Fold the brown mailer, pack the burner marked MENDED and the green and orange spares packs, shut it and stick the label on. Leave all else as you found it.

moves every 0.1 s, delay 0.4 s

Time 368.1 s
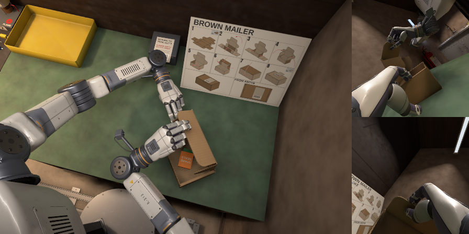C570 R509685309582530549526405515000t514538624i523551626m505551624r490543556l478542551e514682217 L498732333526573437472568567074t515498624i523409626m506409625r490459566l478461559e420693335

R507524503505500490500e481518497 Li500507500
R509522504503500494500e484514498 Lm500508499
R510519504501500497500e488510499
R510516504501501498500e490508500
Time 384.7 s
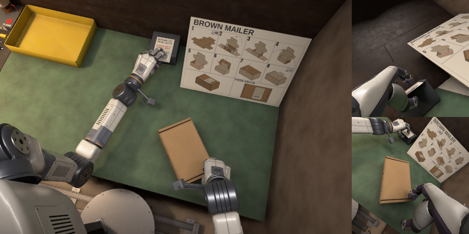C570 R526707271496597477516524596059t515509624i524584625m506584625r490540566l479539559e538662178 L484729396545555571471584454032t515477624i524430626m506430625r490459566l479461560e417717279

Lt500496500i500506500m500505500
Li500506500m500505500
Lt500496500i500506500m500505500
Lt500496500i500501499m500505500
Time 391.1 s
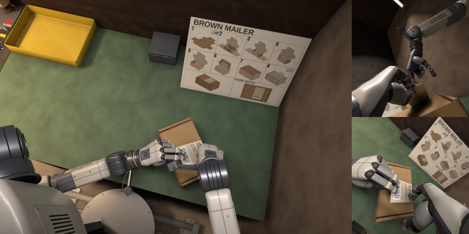C570 R522712284496597476514524596059t515509624i524584625m506584625r490540566l479539559e535664191 L506715291594533509469593483000t515459623i524448624m506448625r489457556l478458551e378710257

R499511502
R500510499
R500509499
hold
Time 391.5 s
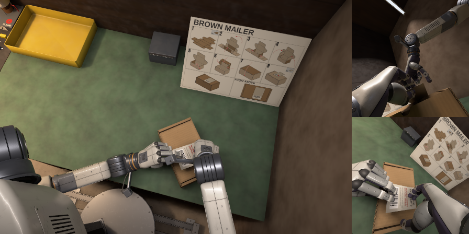C570 R520719289496597476514524596059t515509624i524584625m506584625r490540566l479539559e533667196 L504719290596527511474596486000t515459623i524448624m506448625r489457556l478458551e378710257

Ri500503501m500502501
Ri501504501m501503501
Rm501504501
Ri501505500 Lt500494498i499503499m500502499
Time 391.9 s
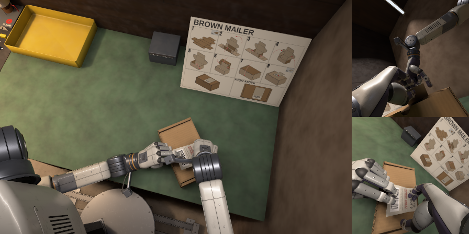C570 R520722290497597478514523596058t515509624i523582625m506583625r490540566l479539559e532669196 L504719290596528510474596486000t515459623i524448624m506448625r489457556l478458551e378710257

Rm501505501 L500499500t500498500i500501500m500501500
Ri501506500 L500498500t500501500i500499500m500499500e497501504
Rm500505501 Lt500503500i500497500m500497500e497500505
Rm500505501 L500499501t501505500i500495500m500494500
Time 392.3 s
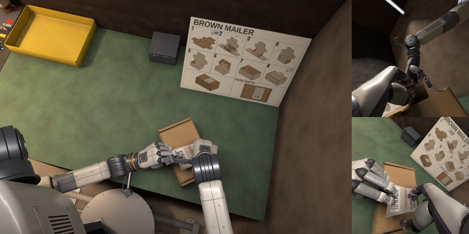C570 R520722290497598478514522597057t515509624i524582625m506582625r490540566l479539559e532669196 L504719290596528510474596486000t515459623i524448624m506448625r489457556l478458551e378710257

Ri500506500m500505501 L498499500t501511500i500490501m500488500r500500503l501502503
Ri500507500m500506501 L496500499t501512500i500491501r500501504l500501503
L495500498t501510500i500493501r500502507l500501504
L493499498t502505499r500501504l500501502
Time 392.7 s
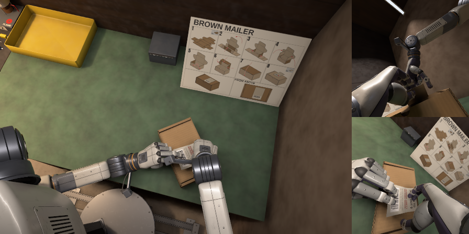C570 R520722290497598478514522597058t515509624i524582625m506583625r490540566l479539559e532669196 L504719290596528510474596486000t514462624i524447624m506447625r489457556l478458551e378710258

Ri501508500m500506502 L490499497t503501499r500499503l501502504
Rm500507502 L487499496t503499499r500500502l501501504
L486499495t504498500r500500502
Ri500508500m500508502 L485499494t504497500
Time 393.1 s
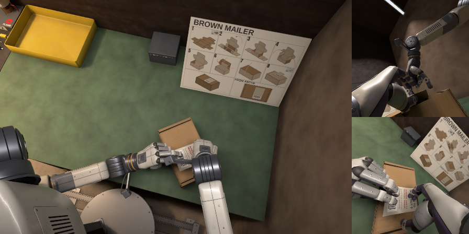C570 R520722290497598478514522597058t515509624i523583625m506583625r490540566l479539559e532669196 L503719289596527510474596487025t513477624i524436625m506435625r490459560l478459554e377710258

L485499494t505495499r500500501
Rm500509501 L486499494t505494499r500501501
Ri499507500 L490499496t505493499
R502509498497500500500m499508501 Lt503494499r500501501
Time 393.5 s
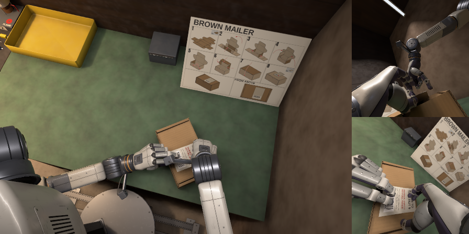C570 R519722290496598478513522597059t515509624i524584625m507583625r490540566l479539559e532669196 L500718288596527511474596487028t513479624i524435626m506435625r490459564l478461559e374708256

R502509498
Lt501497500
Ri500503501
Ri500502501m499506501 Lt500499500
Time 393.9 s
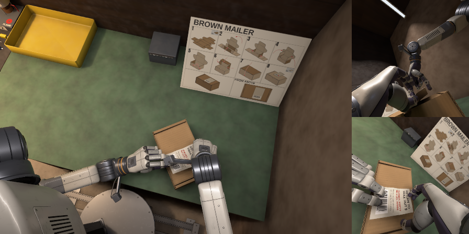C570 R519721290497598479513522597061t515509624i524586625m507585625r490540566l479539559e532669195 L495718286596527511474596487025t516475624i524435626m506435625r490460565l478461559e370705254

Ri500501501 L502501501
Rm499505501 L502502502t499500500e499501504
Ri500501500m500504501 Lt498501500
Lt498501501
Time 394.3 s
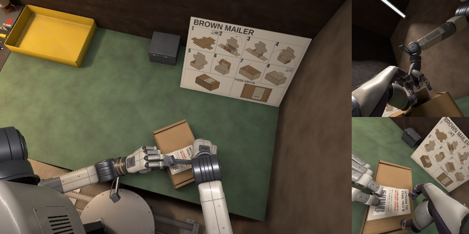C570 R519721290497598479513521597062t515509624i524587625m506586625r490540566l479539559e532669195 L494717286596527510474596486021t517471624i524435626m506435625r490460566l478461559e370705253

Ri500501500m500504501 Lt498502501
Ri500501500m500504501
Rm500503501
hold
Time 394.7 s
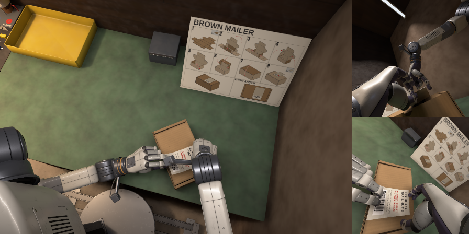C570 R519721290497598479513521597062t515509624i523586626m506586626r490540566l479539559e532669195 L495718286596527510474596486020t517471624i524435626m506435625r490460566l478461559e370705255

Ri500500499
Lt499499500i500502500m500501500
R502504497497500500500m500503501 L503501501499500503500t500499500i500506500m500505500
R501496495498498500500m500503501 L504502501497500506500
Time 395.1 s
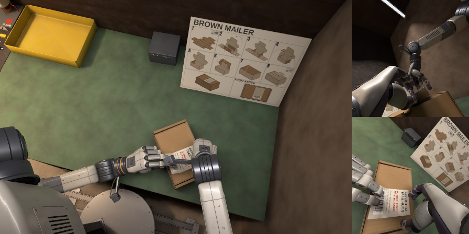C570 R520721290497598479513521597061t515509624i524586626m506586626r490540566l479539559e532669195 L495718286596527510474596486022t515473625i524435626m506435625r490460566l478461559e370705255

R501492491502495500500i500499500 L504502501496500508500i500506500m500505500e497499499
R502493487507492501500m500499500 L504502501496500508500t500499500i500506500m500505500e498499499
R501497483510489502500m500497499 L502501501497500506500i500506500m500505500e499499500
R501500480512488502500 Li500507500m500505500
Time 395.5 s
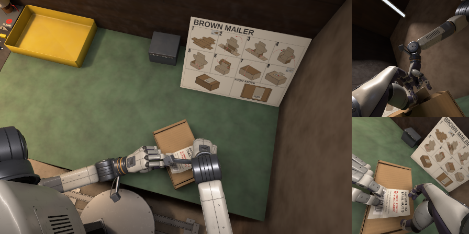C570 R520721290497598478513522597061t515509624i524586625m506586625r490540566l479539559e532669196 L495718286595529510473595486020t515472625i524437626m506436625r490460566l478461559e369705255

R501503479512487501500 Lm500505500
R501504479513487501500m500499500 Lm500505500
R501504480513487502500 Lt501494499i499503499m500501499
R502504479513486502500 Lt501490497i499504498m500501498r500499498l501500498
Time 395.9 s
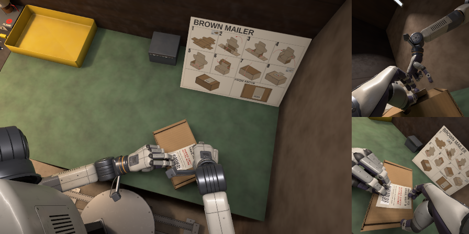C570 R520719285498599486502514599061t515509624i524585625m506587626r490540566l479539559e534669187 L496719287592539508463591481012t515471625i524445626m506443625r490460566l478461559e368705255

R502505480513487502500 Lt501487497i499505498m500502498r500500497
R502507482513488502500 Lt501491497l501500497
R501511487514489503500 Lt501490498i499502499m500504499r500500497
R501516493514491504500 Li499503499m499504499r500500497l501500498
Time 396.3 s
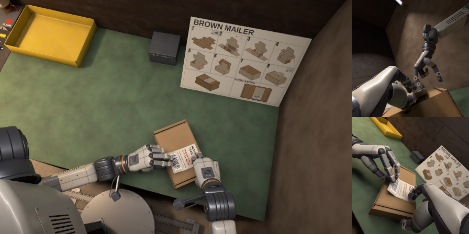C570 R521720277497600505483495598060t515509624i524585625m506585625r490540566l479539559e533672170 L496719287591540508462591480006t515470625i524450626m506448625r490460566l478461559e368705255

R501516497510494503500e489514494 Ll500500498
R500514499505497502500e494508499 Lt501490497m499504498r500500497l500500498
R500509500e497504501 Li499505498l500500498
Lm500504498r500499497l500499498
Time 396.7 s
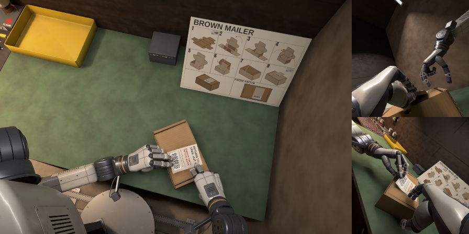C570 R521723271491597523466475591060t515509624i524585625m506584625r490540566l479539559e529675158 L496719287591540508462591481000t515464623i523454624m506449624r490460563l479461556e368705255

R499506500 L501500500l500499498
hold
Lr500499499l500499499
hold
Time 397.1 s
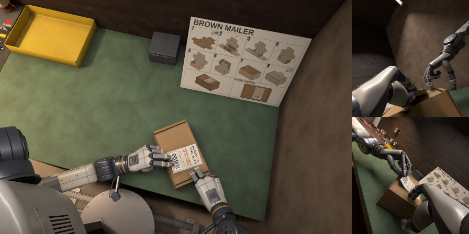C570 R521727270486593533462464585060t515509624i524585625m506585625r490540566l479539559e526680156 L496719287591540508463591481000t515463624i523453625m506450624r490460559l479460554e368705255

Rm500499502
L500500501r500499499l500499499
hold
hold
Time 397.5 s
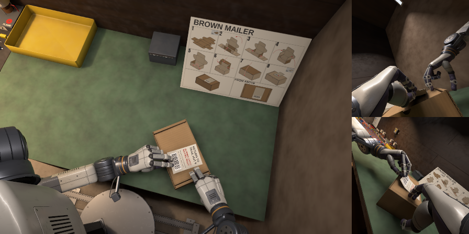C570 R521728270486593534463464585060t515509624i524585625m506585624r490540566l479539559e525680156 L496719286591540508463591481000t515463624i524454624m506450624r490459557l478459552e369705254

R499504501497500499500 L500501500500500501500
R499495503492499498500 L501500500497499505500
R499486505488499496500 L503500500495497510500e498498495
R499482510485500494500 L505499501494496512500
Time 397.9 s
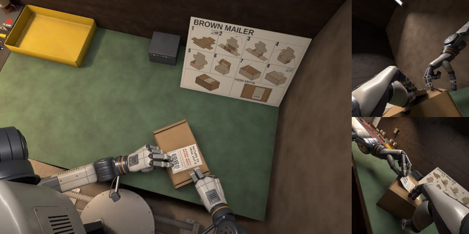C570 R521727270486593534463463585060t515509624i524585625m506585625r490540566l479539559e525680156 L496719287592539508463591481000t515463624i524454624m506450624r490458556l478458551e368705254

R498483513484500493500m500500499 L504498501493496512500
R497486517483500493500 L504498500493496511500
R496489520483500493500 L503499500494496511500
R495493522483500493500
